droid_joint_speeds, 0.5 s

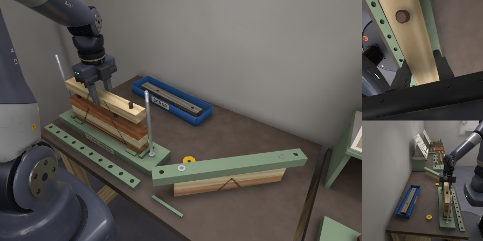R joints -29 19 104 -1 56 -61, 372 175 973, 1 0 -100, 100 2 1, 40. Torso joints 499. Base. Camera 26 -363 1363, 64 45 -62, 58 -81 2

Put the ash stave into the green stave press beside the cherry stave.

[-0.01, 0.01, 0.05, 0.00, -0.06, 0.01, 0.73, 0.000, 0.000, 0.000, 0.000]
